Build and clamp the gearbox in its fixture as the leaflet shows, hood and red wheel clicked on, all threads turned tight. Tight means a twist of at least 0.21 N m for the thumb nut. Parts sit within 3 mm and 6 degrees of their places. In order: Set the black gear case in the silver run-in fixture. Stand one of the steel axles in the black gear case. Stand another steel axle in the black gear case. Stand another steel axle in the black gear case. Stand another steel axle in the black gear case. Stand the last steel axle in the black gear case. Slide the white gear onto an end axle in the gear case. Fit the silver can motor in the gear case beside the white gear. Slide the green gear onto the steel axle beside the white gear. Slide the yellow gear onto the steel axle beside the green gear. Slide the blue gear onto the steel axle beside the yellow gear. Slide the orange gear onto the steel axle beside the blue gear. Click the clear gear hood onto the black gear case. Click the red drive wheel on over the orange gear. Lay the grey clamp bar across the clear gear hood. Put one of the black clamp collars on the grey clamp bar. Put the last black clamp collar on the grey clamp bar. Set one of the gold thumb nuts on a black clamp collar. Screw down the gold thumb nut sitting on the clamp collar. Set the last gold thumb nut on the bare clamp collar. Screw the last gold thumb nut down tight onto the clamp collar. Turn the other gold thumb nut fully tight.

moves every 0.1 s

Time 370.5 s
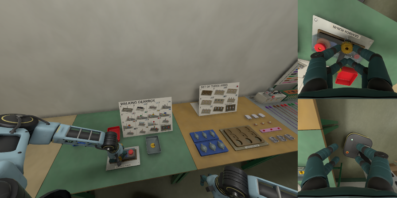C541 R572663266500600499512499401041t519471631i519528631m481528631r481471631e625571225 L452672309498600504413500451021t518518630i519480631m481494627r481505626e394570291

L498500499500499500500t500501500i500501500m500501500r500501500
L496500497500481500500t500502500i500498500m500498500r500502500
L495500495500460500500t500504500i500497500m500496500r500504500
L494500492500441500500t500507500i500495499m500488501r500511501
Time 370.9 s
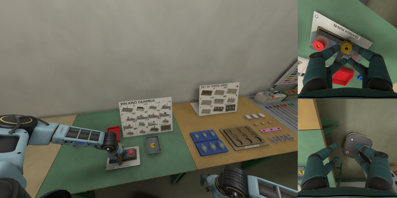C541 R572663266500600499512499401041t519471631i519528631m481528631r481471631e625571225 L451672308497600504422500437027t518520630i519476631m481492627r481508627e393571290

L495500490500430500500i500495500m500486503r500514503
L496500488500425500500t500503500i500497500m500487503r500513503e497507493
L498500488500423501500i500501500m500491502r500509502e497506494
L501499488501423501500r500506502e498506495
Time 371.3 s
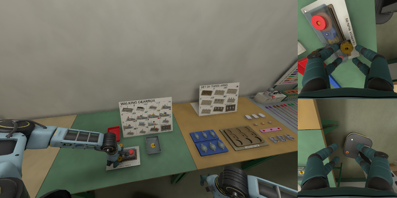C541 R573663266500600499512499401041t519471631i519528631m481528631r481471631e625571225 L450672306495600501481500402036t518526631i519473631m481479630r481521630e392573287

L503499489501422501500m500497501e498507495
L506499489501422500500t500500501m500498501e498507495
L507500491500422500500
L509500492500422500500
